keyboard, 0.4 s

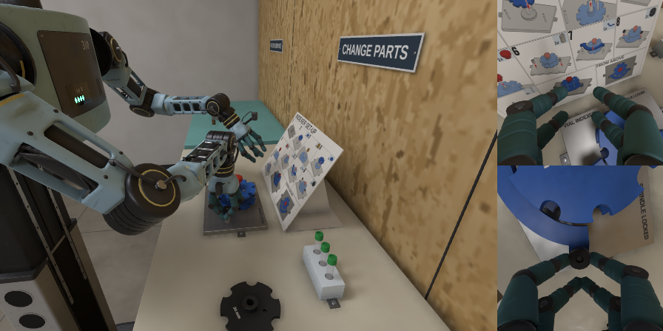R -75 461 629, 0 100 0, 98 0 -20, 18, tips 18 -18 129, 19 17 130, -19 6 130, -19 -3 130. L 29 362 841, 62 77 -17, -26 0 -97, 31, tips 19 24 131, 19 -23 131, -19 -24 131, -19 23 131. Base. Camera 1378, -1 44 90, 100 1 0

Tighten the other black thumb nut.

R> x8 thumb -1 -24 11 index 2 37 23 middle 0 35 26 ring 0 -34 27
